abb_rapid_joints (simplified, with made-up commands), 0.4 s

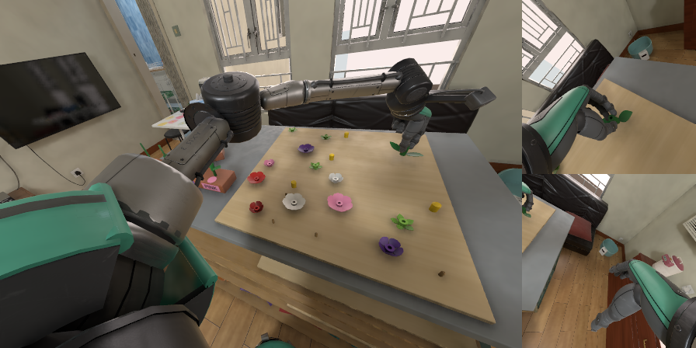R joints 123 73 -66 108 87 -98 34, 482 -323 1134, 0 0 -100, 100 0 0, 96, tips 15 -12 123, 21 106 124, 4 106 125, -13 107 122, -28 104 102. L joints 115 27 -104 70 76 -54 44, 720 102 908, 5 0 -100, -99 12 -5, 7, tips 14 -33 124, 24 -56 125, 6 -54 125, -10 -41 61, -22 -40 56. Torso joints 163. Base. Head 45 30. Camera 166 64 1215, 48 61 -62, 69 -71 -16
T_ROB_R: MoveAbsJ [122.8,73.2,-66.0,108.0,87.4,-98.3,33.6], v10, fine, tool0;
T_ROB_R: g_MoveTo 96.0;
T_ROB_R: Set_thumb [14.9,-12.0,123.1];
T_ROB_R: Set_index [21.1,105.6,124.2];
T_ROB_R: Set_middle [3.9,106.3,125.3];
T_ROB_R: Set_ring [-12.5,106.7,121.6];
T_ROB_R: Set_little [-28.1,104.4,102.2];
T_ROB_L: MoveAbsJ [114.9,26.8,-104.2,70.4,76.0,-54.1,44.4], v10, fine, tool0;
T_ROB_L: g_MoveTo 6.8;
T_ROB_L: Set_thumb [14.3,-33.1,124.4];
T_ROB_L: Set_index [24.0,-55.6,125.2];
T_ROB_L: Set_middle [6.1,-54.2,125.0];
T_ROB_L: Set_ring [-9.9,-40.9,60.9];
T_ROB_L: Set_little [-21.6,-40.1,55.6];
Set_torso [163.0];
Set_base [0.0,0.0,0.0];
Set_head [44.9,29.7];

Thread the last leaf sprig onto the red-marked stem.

T_ROB_L: MoveAbsJ [115.3,26.9,-103.9,70.5,76.3,-54.5,44.1], v10, fine, tool0;
T_ROB_L: g_MoveTo 0.0;
T_ROB_L: Set_thumb [14.9,-37.5,123.4];
T_ROB_L: Set_index [23.2,-52.5,124.2];
T_ROB_L: Set_middle [6.0,-53.0,124.1];
T_ROB_L: Set_ring [-9.9,-41.3,60.4];
T_ROB_L: Set_little [-21.3,-40.2,55.5];
